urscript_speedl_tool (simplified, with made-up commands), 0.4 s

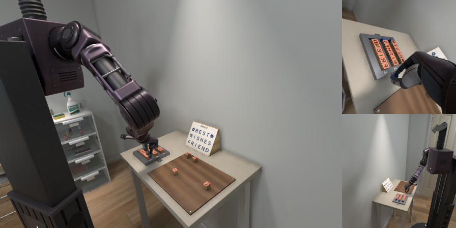R -153 429 744, 0 100 0, 35 0 94, 3, tips 13 28 104, 13 50 105, 6 37 54, -8 35 49, -18 34 44. Base. Camera 491, -4 30 95, 99 11 0

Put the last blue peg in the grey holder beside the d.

speedl(in_tool([0.218, 0.146, 0.011, 0.00, -0.01, 0.79]), a=5)
rq_move(255)
set_thumb([0.000, 0.000, 0.000])
set_index([0.000, 0.000, 0.000])
set_middle([0.000, 0.000, 0.000])
set_ring([0.000, 0.000, 0.000])
set_little([0.000, 0.000, 0.000])
set_base([0.000, 0.000, 0.000])
